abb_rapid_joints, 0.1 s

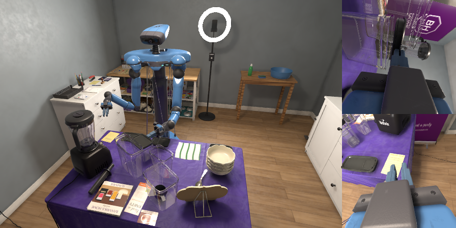R joints 60 -1 135 54 -95 -42, 417 -442 157, 87 10 -48, 11 -99 0, 16. L joints -7 22 83 70 -40 24, 726 5 154, 72 -69 -2, 1 -2 100, 3. Torso joints 533. Base. Camera 1869 262 1017, -86 -6 -50, -6 100 -2
T_ROB_R: MoveAbsJ [60.0,-1.1,134.6,53.6,-94.5,-41.9], vmax, fine, tool0;
T_ROB_R: g_MoveTo 16.1;
T_ROB_L: MoveAbsJ [-6.7,22.1,82.5,69.8,-40.0,24.4], vmax, fine, tool0;
T_ROB_L: g_MoveTo 2.9;
Set_torso [533.2];
Set_base [0.0,0.0,0.0];

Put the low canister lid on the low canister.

T_ROB_L: MoveAbsJ [-6.7,22.0,82.0,68.9,-40.2,24.6], vmax, fine, tool0;
T_ROB_L: g_MoveTo 0.0;
Set_base [0.0,-0.1,0.0];
